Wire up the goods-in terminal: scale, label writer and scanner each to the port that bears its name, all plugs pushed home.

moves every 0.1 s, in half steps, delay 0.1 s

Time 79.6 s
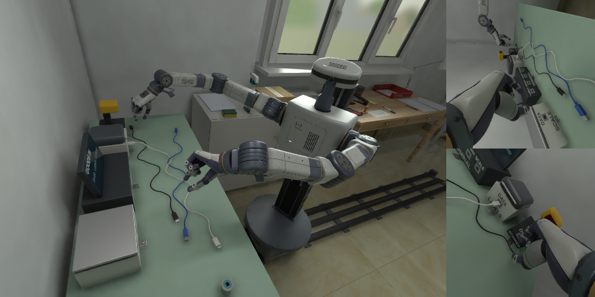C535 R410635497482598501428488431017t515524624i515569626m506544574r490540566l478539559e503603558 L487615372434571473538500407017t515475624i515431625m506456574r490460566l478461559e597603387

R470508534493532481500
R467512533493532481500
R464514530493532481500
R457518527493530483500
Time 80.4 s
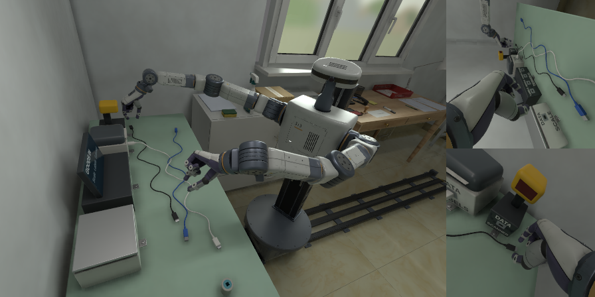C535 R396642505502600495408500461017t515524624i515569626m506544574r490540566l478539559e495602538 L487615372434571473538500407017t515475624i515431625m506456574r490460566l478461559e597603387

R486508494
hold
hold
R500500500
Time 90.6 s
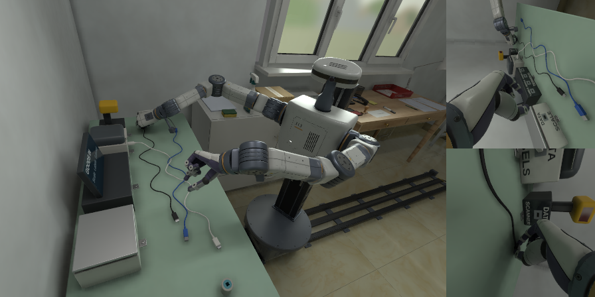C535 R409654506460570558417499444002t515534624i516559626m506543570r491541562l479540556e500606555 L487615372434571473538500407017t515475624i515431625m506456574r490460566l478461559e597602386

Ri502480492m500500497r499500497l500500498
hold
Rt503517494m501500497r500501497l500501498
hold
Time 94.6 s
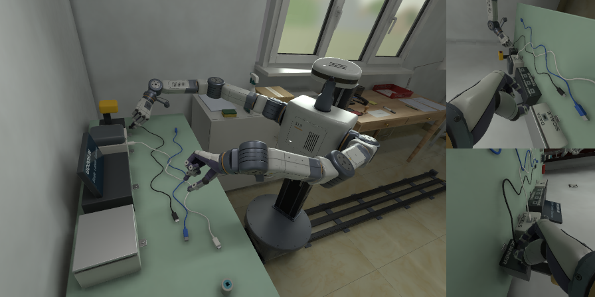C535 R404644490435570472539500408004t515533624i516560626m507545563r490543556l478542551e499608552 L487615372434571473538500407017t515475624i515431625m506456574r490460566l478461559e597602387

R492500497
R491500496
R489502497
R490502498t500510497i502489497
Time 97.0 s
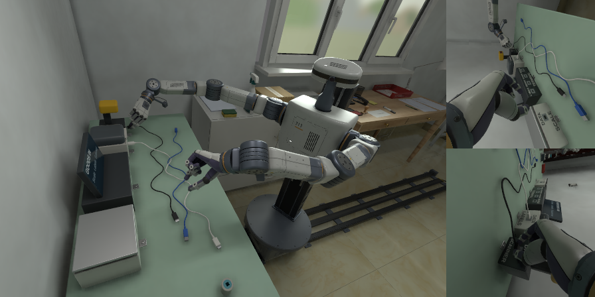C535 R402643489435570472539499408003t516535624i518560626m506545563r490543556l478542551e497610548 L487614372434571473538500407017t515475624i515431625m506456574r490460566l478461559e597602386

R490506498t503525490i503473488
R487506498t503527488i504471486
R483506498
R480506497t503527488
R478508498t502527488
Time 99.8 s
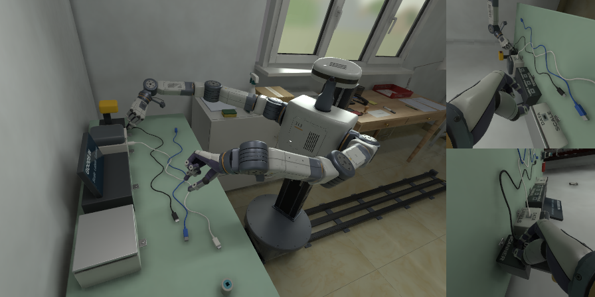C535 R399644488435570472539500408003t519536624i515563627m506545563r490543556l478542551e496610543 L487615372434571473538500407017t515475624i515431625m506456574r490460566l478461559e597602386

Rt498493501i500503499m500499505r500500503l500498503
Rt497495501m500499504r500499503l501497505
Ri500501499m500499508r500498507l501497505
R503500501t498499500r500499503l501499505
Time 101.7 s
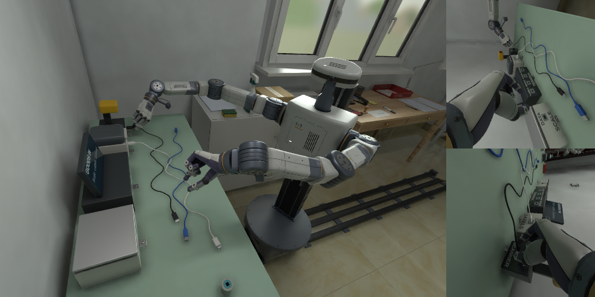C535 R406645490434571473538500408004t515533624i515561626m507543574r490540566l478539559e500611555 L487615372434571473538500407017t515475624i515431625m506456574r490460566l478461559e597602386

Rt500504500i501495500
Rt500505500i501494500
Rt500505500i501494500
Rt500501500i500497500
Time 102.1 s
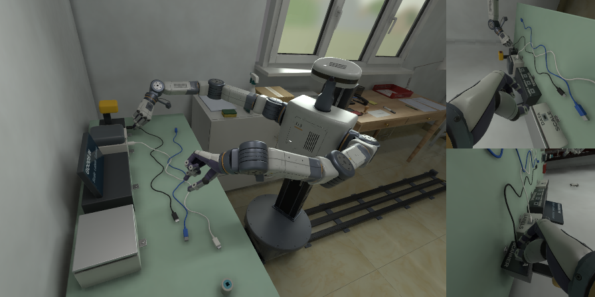C535 R406645490434571473538500408000t515537625i516556626m507543574r490540566l478539559e500611555 L487615372434571473538500407017t515475624i515431625m506456574r490460566l478461559e597602386

Rt500507498i501492498
Rt501514496i502486495m500500497r500500497l501501498
Rt501517495i503483494
Rm500500497r500500497l501501497
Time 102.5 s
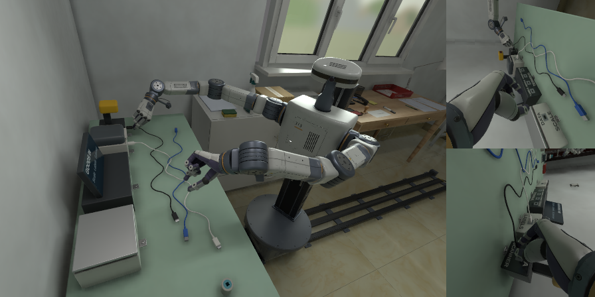C535 R406645490435571473538500408000t515538625i516554626m507543572r490540564l479539558e500611555 L487615372434571473538500407017t515475624i515431625m506456574r490460566l478461559e597602386

Rt501516494m500500497r500500497
R497500499i502483494m500500497l500500498
R496498500t500513496i501487496m500500497r500500497l500500498
R494498501t500510497i500491497m500500497r500500497l500500498
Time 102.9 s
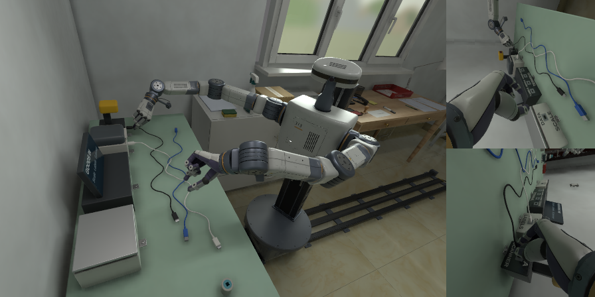C535 R406645490435571473538500408000t516538625i518553626m507543568r491540561l479540555e500611555 L487615372434571473538500407017t515475624i515431625m506456574r490460566l478461559e597602386

R491500500t500512497i500490497m500500497l500500498
R488502499t500513496i501488496r499501498l500501498
R486502498t500514495i501487495m500501498l500501498
R484502495t499516495i501486495m500501498r500501499
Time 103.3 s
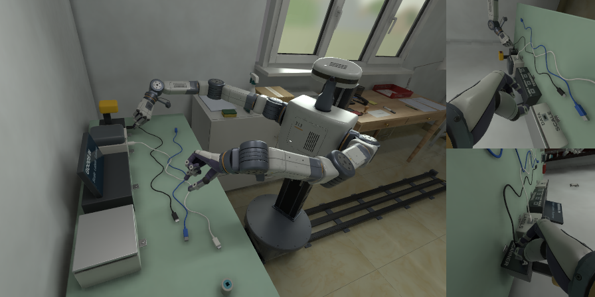C535 R405644490435571473538500408000t517538626i517553626m507543565r490540558l479541553e499611553 L487614372434571473538500407017t515475624i515431625m506456574r490460566l478461559e597602387

R481504494t499517494i502484494r500501499l500501498
R481504494m500501499r500501499
R480504497m500501499
Rr500501499
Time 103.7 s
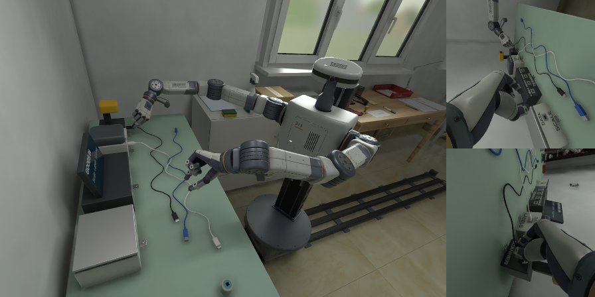C535 R404644490435571473539500408000t519539625i517554626m507545563r490541557l478542551e498611551 L487614372434570473538500407017t515475624i515431625m506456574r490460566l478461559e597602387

R482506491
R484506490
hold
R483506493
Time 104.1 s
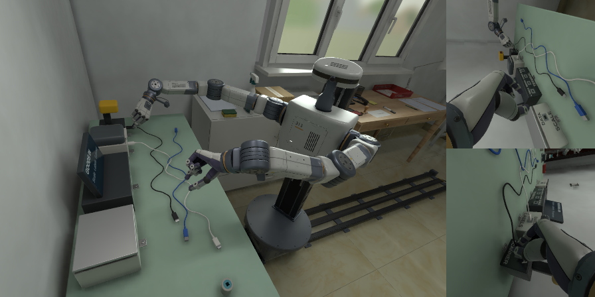C535 R404644490435571473539500408000t520539625i517554626m507545563r490542556l478542551e498611551 L487614372434570473538500407017t515475624i515431625m506456574r490460566l478461559e597602386

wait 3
R483508493
hold
hold
R489506497
R496504497
R500504500
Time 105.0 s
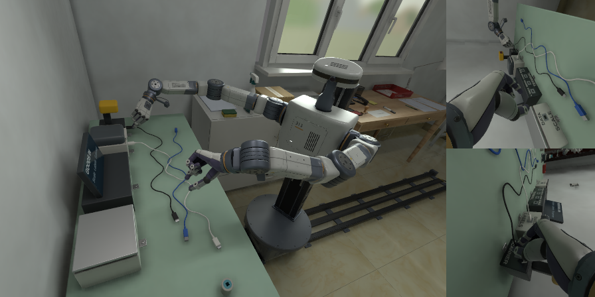C535 R404644490435571473539500408000t520539625i517554626m507545563r490542556l478542551e499611552 L487614372434571473538500407017t515475624i515431625m506456574r490460566l478461559e597602386

R503502501
R503502501
R503502501
Rt498512496i502487496r499501499
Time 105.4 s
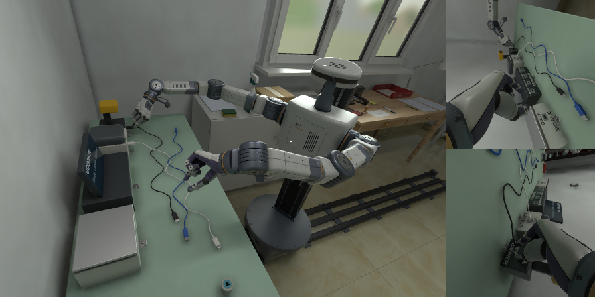C535 R405644490434571473538500408000t518539625i516554626m507545563r490542556l478542551e499611554 L487615372434571473538500407017t515475624i515431625m506456574r490460566l478461559e597602386

Rt498511496i502488496r499501500
Rt498510497i502489497m500500501l500500501
Rm500499502r500500502l501499502
Rm500499503r500499502
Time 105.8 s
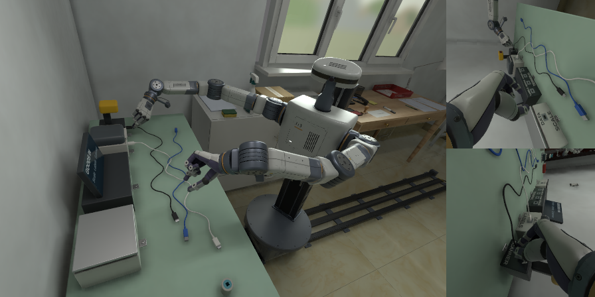C535 R405644490434571473538500408000t517539625i516554626m507545564r490543557l478541552e500611554 L487615372434571473538500407017t515475624i515431625m506456574r490460566l478461559e597602386

Ri502489496m500499503r500499502l501499502
Rt499512496i502487496
Rt499510497i501489497r500500501
Rt499500498i500499499m500500503r500499503l500500502
Rt499490499i499510499m500500506r500499505l501497503
Rt499487499i499514499m500500507r500500504l501499505
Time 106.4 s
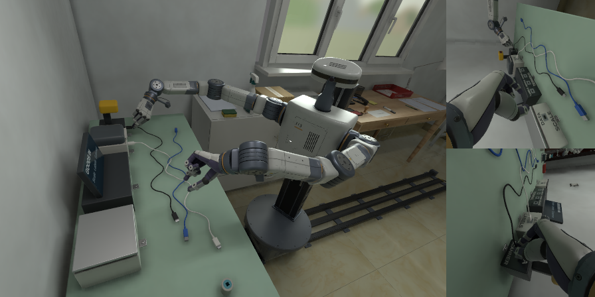C535 R405644490434571473538500408000t516538625i516554626m507544568r490541560l478541554e500611554 L487615372434571473538500407017t515475624i515431625m506456574r490460566l478461559e597602386

Rt499487500i499516498r500501503l500499504
Rt500493500i500509499r500500502
Rt500498500i500503500l500500502
Rr500499501
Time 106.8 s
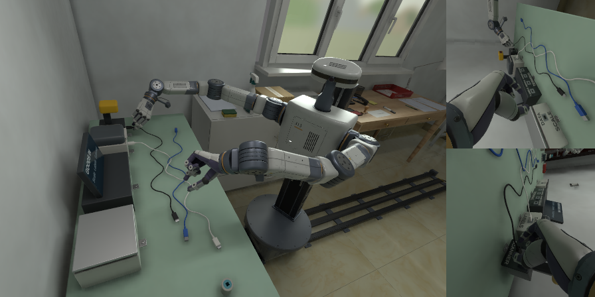C535 R405644491435571473538500408016t515525624i516569625m507544574r490541565l478539559e500611554 L487615372434571473538500407017t515475624i515431625m506456574r490460566l478461559e597602386

R505492502500502500500i499499500r500499501
R519478506500506500500
R530470509500516500500i500499500
R537470510500526500500
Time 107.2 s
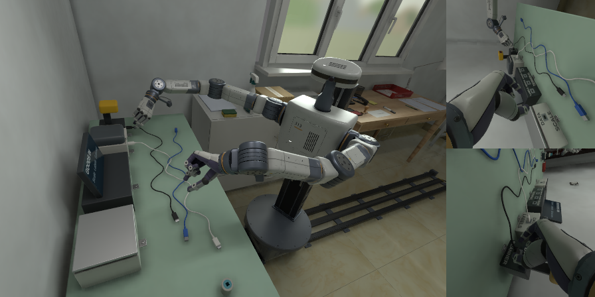C535 R408641492433571477533500406016t515525624i515568625m507544574r490540566l479539560e502611559 L486615372434571474538500407017t515475624i515431625m506456574r490460566l478461559e597602386

R539476509500534500500
R540480508500538500500
R539484507499540498500
R537486506499540498500
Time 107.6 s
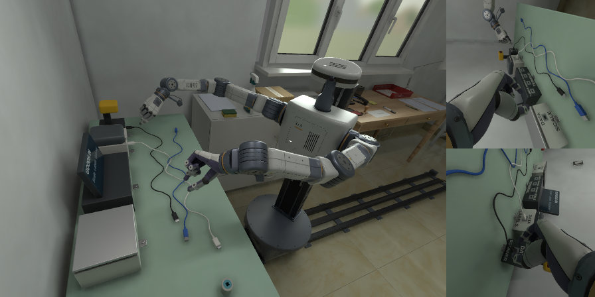C535 R416637494430571494509500400016t515525624i515568625m507544574r490540566l479539560e509613570 L487615372434571474538500407017t515475624i515431625m506456574r490460566l478461559e597602386

R535488507500540500500
R535490507500540500500
R535492507500538500500
R533494508500538500500
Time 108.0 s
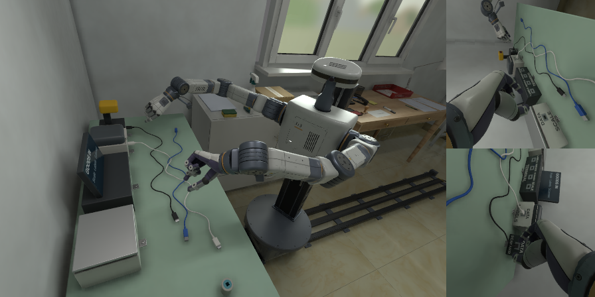C535 R423635496431571513482500402016t515525624i515568625m507544574r490540566l479539560e512615574 L487615372434571474538500407017t515475624i515431625m506456574r490460566l478461559e597602386

R532494506500540500500
R532496506500540500500
R532498506500540500500
R532500506500540500500
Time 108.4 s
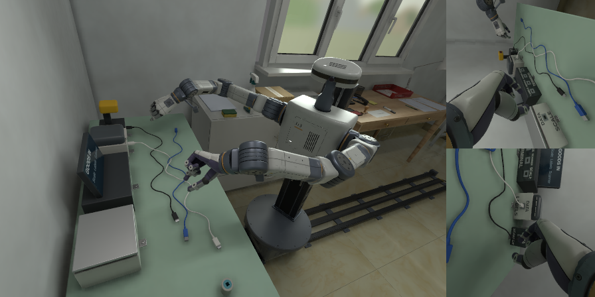C535 R430634498437571531456500410016t515525624i515568625m507544574r490540566l479539560e512615574 L487615372434571473538500407017t515475624i515431625m506456574r490460566l478461559e597602386

R532500506500540500500
R532500506500540500500
R533502508500540500500
R533504508500540500500
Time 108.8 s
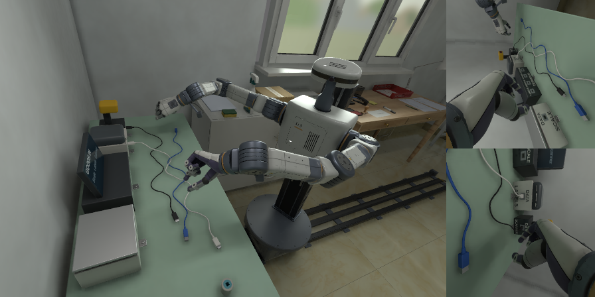C535 R437634500447571547433500426016t515525624i515568625m507544574r490540566l479539560e509613570 L487615372434571473538500407017t515475624i515431625m506456574r490460566l478461559e597602386

R533506508500540500500
R532506506500540500500
R533510508502538499500
R533512508502538499500e484480470
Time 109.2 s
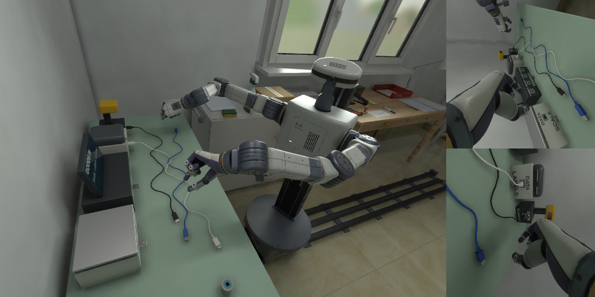C535 R444635502462571560415499447016t515525624i515568625m507544574r490540566l479539560e506611565 L487615372434571473538500407017t515475624i515431625m506456574r490460566l478461559e597602386

R532518510502540499500e483484473
R530520509500540500500e483486468
R526530507499534498500
R515534503499526498500
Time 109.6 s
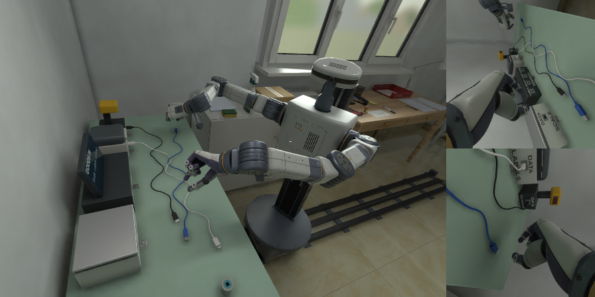C535 R451639504479571568404499471016t515525624i515568625m507544574r490540566l479539560e503609560 L487615372434571473538500407017t515475624i515431625m506456574r490460566l478461559e597603387

R508530503502516499500
R503518501502508499500
hold
hold
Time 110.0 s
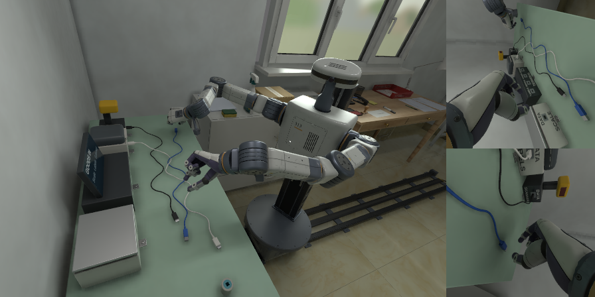C535 R453644505485570569402500479016t515525624i515568625m507544574r490540566l479539560e502609558 L487615372434571473538500407017t515475624i515431625m506456574r490460566l478461559e597603387

hold
hold
R502518499
R504536498
R504548498
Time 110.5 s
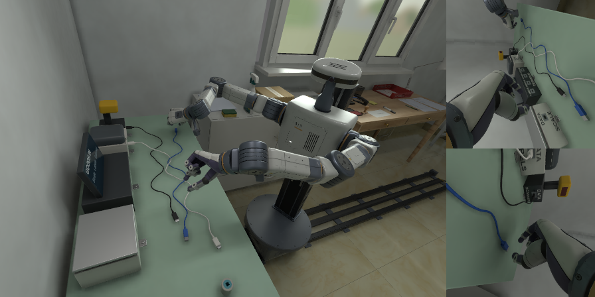C535 R453647505485570569402500479016t515525624i515568625m507544574r490540566l479539560e501610558 L487615372434571473538500407017t515475624i515431625m506456574r490460566l478461559e597603387

R501544497498500501500
R500532500
R500522500
R500512500
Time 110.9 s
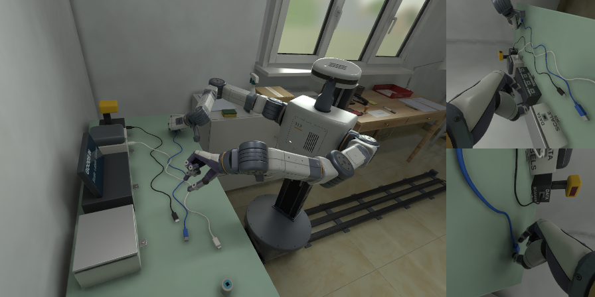C535 R453654504485571569402500479016t515525624i515568625m507544574r490540566l479539560e501611557 L487615372434571473538500407017t515475624i515431625m506456574r490460566l478461559e597603387

hold
Rt501503500i500497500
Rt502508498i501492498m500500498r500500498l500500498
Rt502513497i502488497m500500497r500500497l501500497
Rt502509498i502491498m500500497
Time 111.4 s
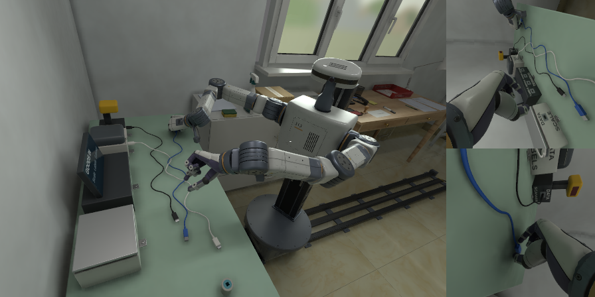C535 R453654504485571569402499479010t514529623i515565624m507544573r490540565l478539559e501611557 L487615372434571473538500407017t515475624i515431625m506456574r490460566l478461559e597603387

Rt501502500i500498500m500500497r500500497l501501497
Rt500493502i499506502m500500497r500500497
Rr500501498
Rt501499500i500501500m499500500r500501501l500500501
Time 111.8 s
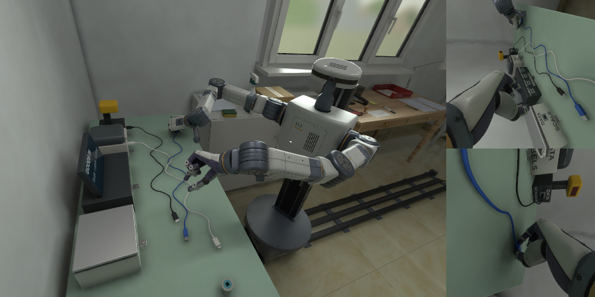C535 R453654504484571569402499479006t514532623i515562624m507544569r490540561l479540555e501611557 L487615372434571473538500407017t515475624i515431625m506456574r490460566l478461559e597603387

Rt502510498i502491498r500501500l500500501
Rt503518495i503484495m500500498r500501498l500500499
Rm500500497l500500498
Rt501512496i502486495r500500497
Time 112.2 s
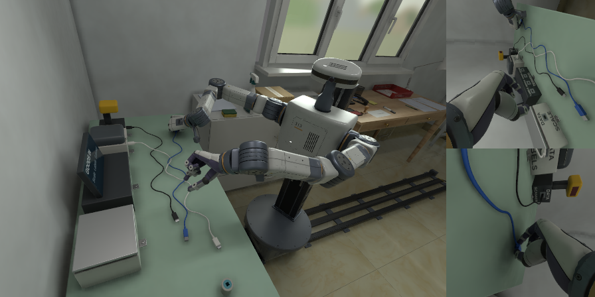C535 R453654504484571569402499479001t515536623i516560624m506544568r490541560l479540555e501611557 L487615372434571473538500407017t515475624i515431625m506456574r490460566l478461559e597603387

Rm500500497r500501497l500501498
Rt501512496i502485495m500500497l500501498
Rl500501498
Rm500501498r499501498l500501498
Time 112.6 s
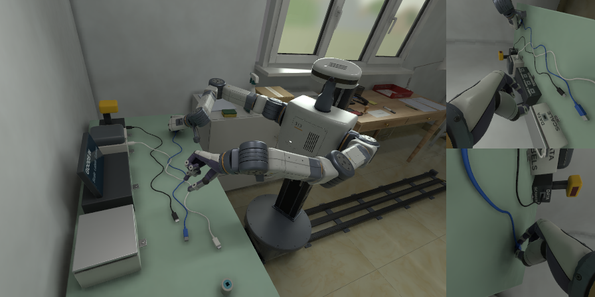C535 R453654504484571569402499479001t515536623i516560624m506544564r490542557l478541552e501611557 L487615372434571473538500407017t515475624i515431625m506456574r490460566l478461559e597603387

hold
hold
R500488500
R502472495501496497500
R500456482500484500500t501511497i502488496
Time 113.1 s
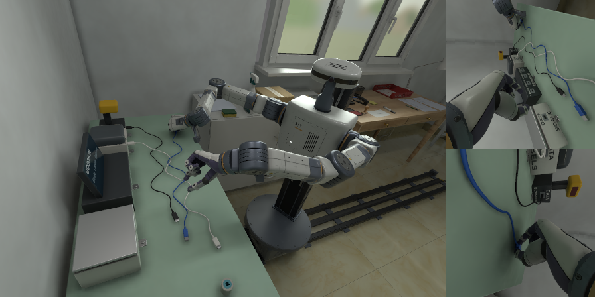C535 R453652504484571569402500478001t515536623i516559624m506545563r490543556l478542551e501611557 L486615372434571473538500407017t515475624i515431625m506456574r490460566l478461559e597603387

R501450468500472500500t501506499i501493499
R499454460500464500500t501504499i501495499
R499462455500462500500
R498472454500460500500
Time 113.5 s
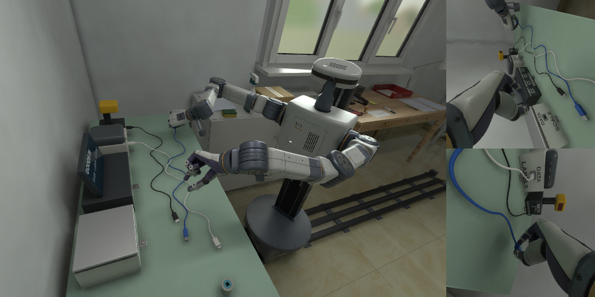C535 R452643496469571564410500456003t515535624i516560625m506545563r490543556l478542551e502609558 L487615372434571473538500407017t515475624i515431625m506456574r490460566l478461559e597603387

R498476454500460500500t501507498i501493498
R498480454500462500500
R498484454498462501500
R497486454498460501500e506496511
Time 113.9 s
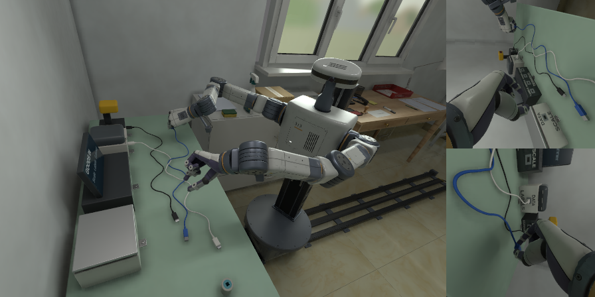C535 R451638486453571553425500434002t515535623i516560625m506545563r490543556l478542551e502609559 L487615372434571473538500407017t515475624i515431625m506456574r490460566l478461559e597603387

R498488456500460500500t501508498i501492498e506494511
R496490457500462500500t501510497i501491497
R496492457499462498500t501508498i501492497
R494492458497462499500t501506499i501493498
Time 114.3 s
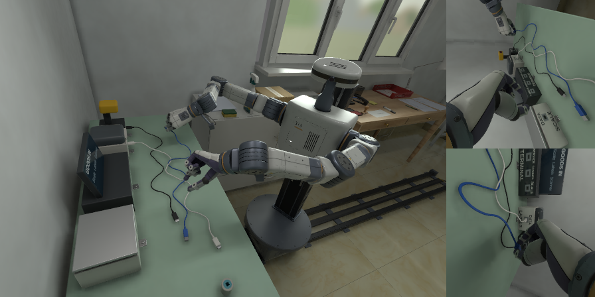C535 R450636476441571538446500416002t515535623i516560625m506545563r490543556l478542551e503608560 L487615372434571473538500407017t515475624i515431625m506456574r490460566l478461559e597602386

R494494458498462501500t501507498i501492498
R493496456498460501500t501510497i501491497
R493496456500460500500t501512496i502489496
R493498456500460500500t501513495i502487495
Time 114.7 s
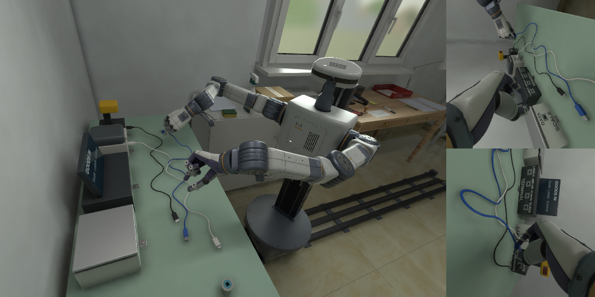C535 R449635467433571521471500404002t515535624i516559625m506545563r490543556l478542551e503609561 L487615372434571473538500407017t515475624i515431625m506456574r490460566l478461559e597602386

R493498456500460500500t502515495i503485495
R490500455499462498500t502516494i503484494
R490500455499462498500
R489502454500462500500
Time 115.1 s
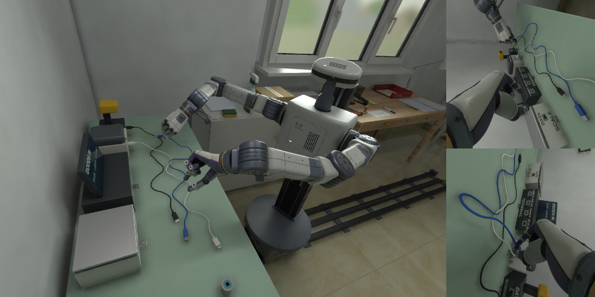C535 R447635457430571502498500400001t515536623i517559625m506545563r490543556l478542551e502609558 L487615372434571473538500407017t515475624i515431625m506456574r490460566l478461559e597602386

R489502452498460501500
R485504449498460501500e489490474
R482506448498462501500e485486463
R479506441498466501500
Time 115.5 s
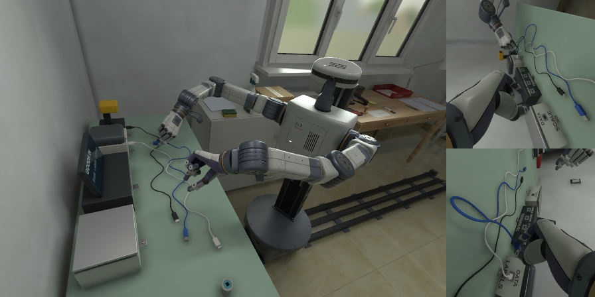C535 R444636446432571482525499403001t515536623i517559625m506545563r490543556l478542551e499607553 L487615372434571473538500407017t515475624i515431625m506456574r490460566l478461559e597603387

R478512435500470500500
R472518429500480500500t503513496i501486495
R469524431t503515495i501485494
R470526441t503513496i501486495
